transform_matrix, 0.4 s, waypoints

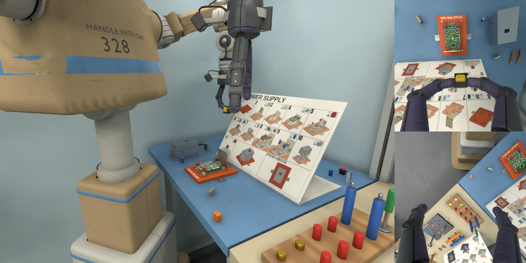R 393 -114 309, 0 0 -100, 0 100 0, 126, tips 0 -74 146, 0 74 147. L 289 273 214, 1 1 -100, -72 70 0, 19, tips 0 19 129, 0 -16 130. Base. Camera 441 -481 350, -33 91 -27, 94 33 -3
right matrix: -1.000 0.000 -0.002 0.393 0.000 1.000 -0.003 -0.114 0.002 -0.003 -1.000 0.309; gripper: 0.126; thumb: 0.000 -0.074 0.146; index: 0.000 0.074 0.147
left matrix: -0.698 -0.716 0.007 0.289 -0.716 0.698 0.014 0.273 -0.015 0.005 -1.000 0.214; gripper: 0.019; thumb: 0.000 0.019 0.129; index: 0.000 -0.016 0.130
base: 0.000 0.000 0.000

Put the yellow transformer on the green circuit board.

right matrix: -1.000 0.000 -0.002 0.393 0.000 1.000 -0.001 -0.115 0.002 -0.001 -1.000 0.309
left matrix: -0.699 -0.715 0.005 0.254 -0.715 0.699 0.002 0.198 -0.005 -0.002 -1.000 0.087; gripper: 0.004; thumb: 0.000 0.012 0.126; index: 0.000 -0.006 0.124
base: 0.000 0.000 -0.001
